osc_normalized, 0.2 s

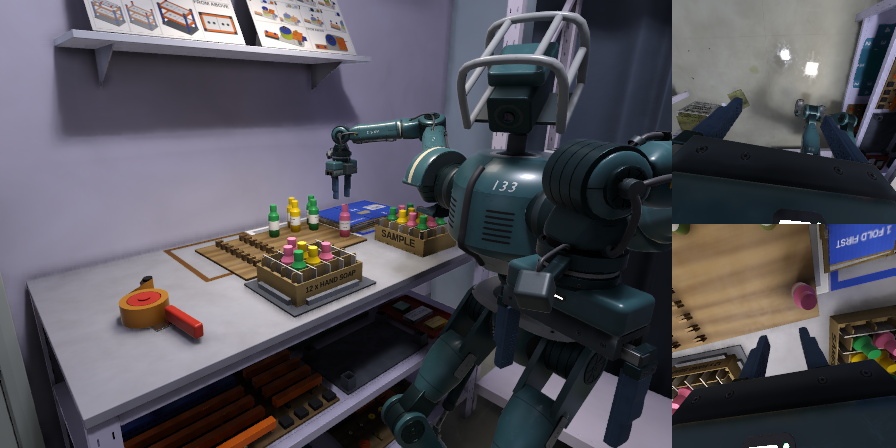R 102 -650 182, 0 2 -100, -97 -25 0, 42. L 426 406 239, 0 0 -100, 0 -100 0, 110. Base. Camera 774 610 512, -44 -85 -29, -89 46 0

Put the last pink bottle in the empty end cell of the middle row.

[-0.147, -0.165, -0.068, 0.000, 0.000, 0.000, 0.24, 0.000, 0.000, 0.000, 0.000, 0.000, 0.000, -1.00, 0.000, 0.000, 0.000]
